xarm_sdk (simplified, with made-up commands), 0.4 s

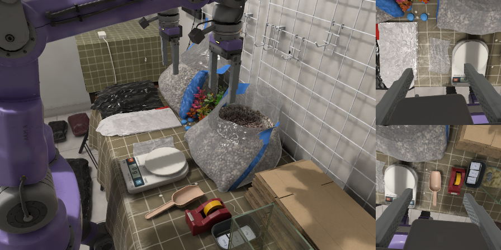R 437 -156 374, 0 0 -100, 0 -100 0, 80. L 427 151 328, 0 0 -100, 0 -100 0, 80. Camera 73 -692 704, 37 74 -56, 89 -45 0
right.set_servo_cartesian([436.9, -156.0, 373.7, 180.0, 0.0, 0.0])
right.set_gripper_position(850)
left.set_servo_cartesian([427.2, 151.1, 328.4, 180.0, 0.0, 0.0])
left.set_gripper_position(850)

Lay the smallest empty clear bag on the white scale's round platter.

left.set_servo_cartesian([424.0, 151.6, 320.4, 180.0, 0.0, -0.5])
left.set_gripper_position(425)
